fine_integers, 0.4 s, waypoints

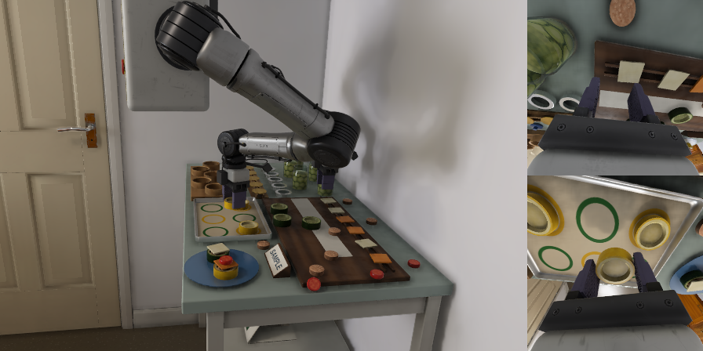R 183 30 77, 0 0 -100, 25 -97 0, 54. L 521 143 77, 0 0 -100, -11 -99 0, 46. Base. Camera -38 -1059 495, 26 92 -29, 96 -26 4
18318,3008,7745,31131,3974,61,5429,52062,14314,7748,31325,-1708,-40,4601,0,0,0

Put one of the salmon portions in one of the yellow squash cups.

13558,6692,6077,31154,3866,53,5368,59863,14016,5875,31397,-1666,-64,4601,-27,6,0
